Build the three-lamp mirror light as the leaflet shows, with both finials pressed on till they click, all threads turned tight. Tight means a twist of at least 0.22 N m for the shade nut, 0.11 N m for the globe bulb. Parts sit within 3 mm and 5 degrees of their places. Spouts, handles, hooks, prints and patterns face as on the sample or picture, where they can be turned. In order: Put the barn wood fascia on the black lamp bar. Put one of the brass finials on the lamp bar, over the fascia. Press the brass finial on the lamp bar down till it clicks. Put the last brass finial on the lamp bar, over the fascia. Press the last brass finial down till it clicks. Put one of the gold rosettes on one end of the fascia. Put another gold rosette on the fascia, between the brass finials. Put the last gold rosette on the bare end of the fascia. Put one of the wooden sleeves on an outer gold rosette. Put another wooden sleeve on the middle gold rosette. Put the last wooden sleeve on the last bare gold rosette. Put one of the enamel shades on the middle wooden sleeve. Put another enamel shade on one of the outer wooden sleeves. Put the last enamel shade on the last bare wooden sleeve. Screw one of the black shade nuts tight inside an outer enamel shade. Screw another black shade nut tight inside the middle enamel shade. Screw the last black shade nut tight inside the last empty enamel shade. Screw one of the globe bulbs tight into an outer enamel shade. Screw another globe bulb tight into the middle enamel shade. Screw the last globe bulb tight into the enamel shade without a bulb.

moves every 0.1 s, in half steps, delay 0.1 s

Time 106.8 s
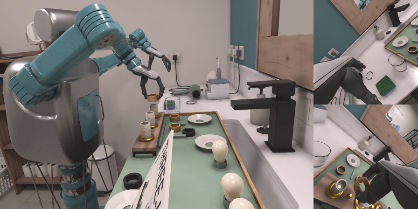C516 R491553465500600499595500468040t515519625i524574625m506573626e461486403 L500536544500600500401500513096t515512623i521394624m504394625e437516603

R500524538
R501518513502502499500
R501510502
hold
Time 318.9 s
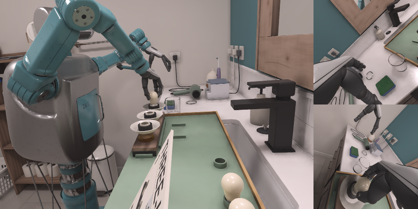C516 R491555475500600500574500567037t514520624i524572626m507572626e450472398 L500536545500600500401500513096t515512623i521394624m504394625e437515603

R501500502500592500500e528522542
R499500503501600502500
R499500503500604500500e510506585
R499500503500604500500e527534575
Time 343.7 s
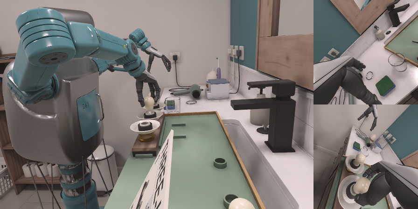C516 R487553446500600500557500582052t515513624i524580626m506580625e443493362 L500536544500600500401500513096t515512623i521394624m504394625e437515603

R501502497500408500500
R501502497500398500500
R500500500500392500500
R499502503500390500500
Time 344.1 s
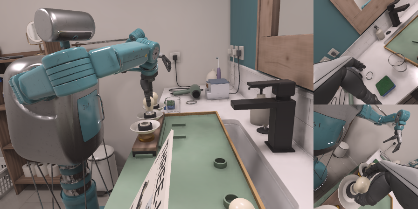C516 R487553446499600500490500600052t515513624i524580626m506580625e451510363 L500536544500600500401500513096t515512623i521394624m504394625e437515603

R501502502500390500500e557518580
R500502500499392498500e548496586
R498500501499392498500
R498500501499392498500e538492592
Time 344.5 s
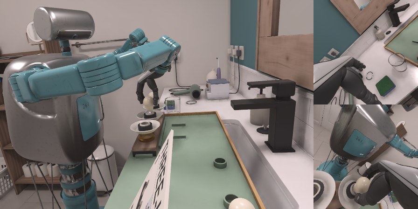C516 R487553446500600501422499563052t515513624i524580626m506580625e463515378 L500536544500600500401500513096t515512623i521394624m504394625e437515603

R501502502499392498500e528478588
R503502501498392497500e515450582
R500500500498392497500e502426576
R500498500498392497500e492416571
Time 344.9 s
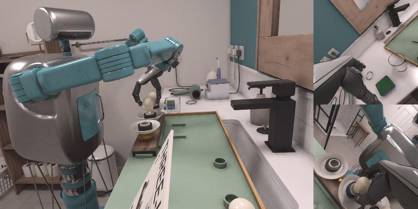C516 R487553447499600501401499488052t515513624i524580626m506580625e469510396 L500536544500600500401500513096t515512623i521394624m504394625e437515603

R502500499499404498500e488436552
R501500497500422500500e489458532
R499500498500452500500
R500498500499480498500
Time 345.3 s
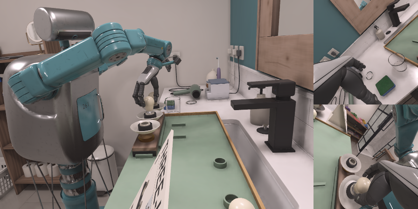C516 R487553446499600500428500431052t515513624i524580626m506580625e467497408 L500536544500600500401500513096t515512623i521394624m504394625e437515603

hold
hold
R500500500500510500500t500502500i500498500m500499500
R500500500500522500500t500505500i500495500m500495500e499498498
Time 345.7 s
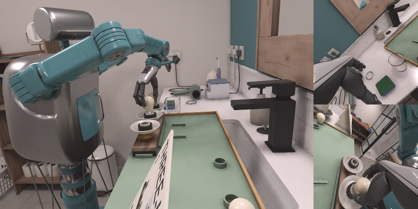C516 R487553446500600500430500428052t515513624i524580626m506580625e467496408 L500536544500600500401500513096t515512623i521394624m504394625e437515603

R500502500500542500500t500505500i500495500
R500502500500560500500t500505500i500494500m500495500
R500502500501582502500t500504500i500494500m500495500e499506472
R500500500500600500500t500504500i500494500m500495500
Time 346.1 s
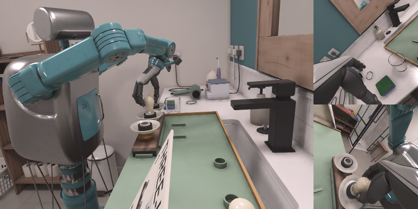C516 R487553446500600500410500457041t515518624i524574626m506575625e467497406 L500536544500600500401500513096t515512623i521394624m504394625e437515603

R502498499500608500500t500499500i500499500m500498500
R500500500502610499500t500505499i499496499m500497499e484512413
R500500500500610500500t501512498i499493498m500494498e480530402 Le500496500
R502500499500610500500t501517497i498490498m500491497
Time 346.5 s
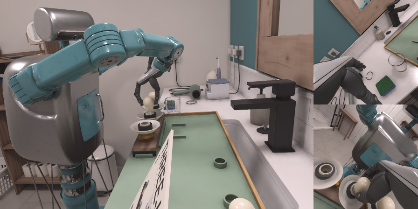C516 R487553446500600500406500534039t515519624i524572626m506573626e465498393 L500536544500600500401500513096t515512623i521394624m504394625e437515603

R502500499502610499500
R502498499502610499500t501516497i499490498m499491498
R502500499500610500500i499489498e439468427
R503500501500610500500
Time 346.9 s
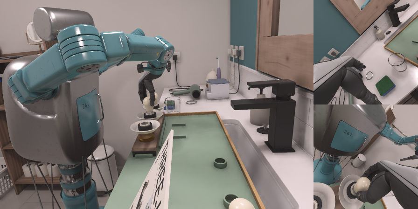C516 R487554446500600499460500592037t515521624i525572626m506573625e456500374 L500536544500600500401500513096t515512623i521394624m504394625e437515603

R503500501502610499500m500491497e432430466
R502500499502608499500
R501500502499600498500e435374547
R499500503499590498500e433348609
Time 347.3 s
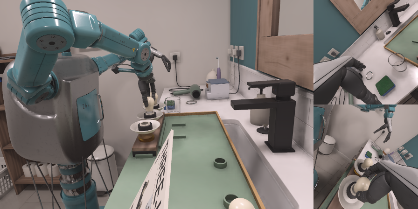C516 R487554447499600500538500593037t515520624i525571626m506572625e443485367 L500536544500600500401500513096t515512623i521394624m504394625e437515603

R502498499500576500500e438370628
R501498497500558500500e460426591
R501498497500544500500e478466551
R501498497502538499500e486480534
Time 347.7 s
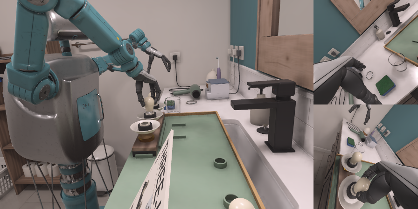C516 R487554447499600499577501563037t515520624i525571626m506572625e432461388 L500536545500600500401500513096t515512623i521394624m504394625e437515603

R499500498500538500500e494490520
R500500500500538500500e503500505
R501500497500554500500e517510494
R502500499500582500500e537520499
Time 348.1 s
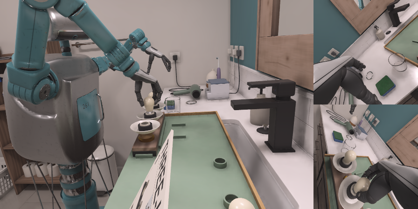C516 R487554447499600500592501539037t515520624i525571626m506572625e430459393 L500536544500600500401500513096t515512623i521394624m504394625e437515603

R502500499500602500500e554530516
R502500499500610500500e567538529
R500500500500610500500e577548537
R500498500499610498500e579558541
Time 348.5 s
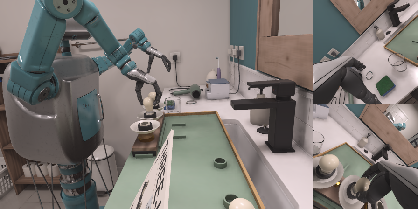C516 R487554447499600500594501467037t515520624i525570626m506572625e441464396 L500536544500600500401500513096t515512623i521394624m504394625e437515603

R499500498500610500500
R499500498498610501500t502518496i498491498
R500500500498610501500
R500498500500610500500e529534548
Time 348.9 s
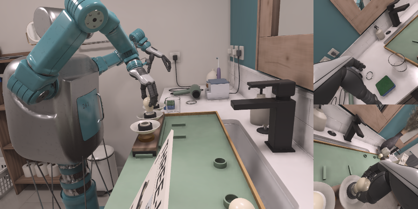C516 R487554446500600500541500409037t514520624i524571626m506572625e453473407 L500536544500600500401500513096t515512623i521394624m504394625e437515603

R500498500500606500500e536548525
R497500499498602501500e512518539
R497500499498594501500e477476573
R498500501497582499500e459464586
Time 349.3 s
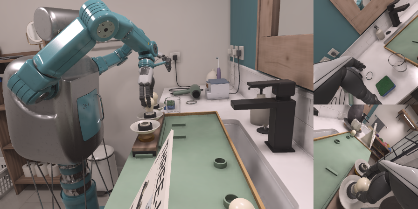C516 R487554446499600500466500406037t514520624i524571626m506572625e458480416 L500536544500600500401500513096t515512623i521394624m504394625e437515603

R500498500499560498500e468478569
R501498502502530499500
hold
hold
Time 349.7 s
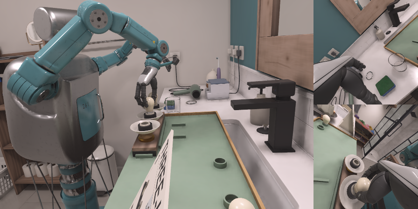C516 R487554446500600500435500424037t514520624i524571626m506572625e452475429 L500536544500600500401500513096t515512623i521394624m504394625e437515603

hold
R500498500500496500500t502510498i499494499m500495499
R500498500500490500500t500502500i500499500m500499500
R500498500500480500500t500499500i500501500m500501500e503500489
R500500500500468500500t500499500i500501500m500501500e506500480
